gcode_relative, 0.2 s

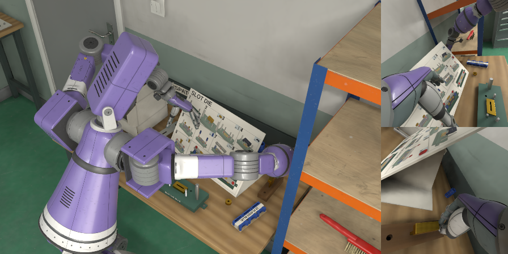R 599 -406 61, 10 -8 -99, 61 80 -1, 1, tips 16 39 124, 23 54 125, 6 56 125, -10 41 61. L 420 -38 240, -21 -11 -97, -66 75 6, 96, tips 15 12 123, 21 -106 124, 4 -106 125, -13 -107 122. Base. Camera -557 -883 1398, 57 47 -67, 63 -78 -1

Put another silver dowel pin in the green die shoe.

T1 G91 G1 X-0.2 Y0.3 Z17.9 A0.0 B0.0 C0.0 S0.0
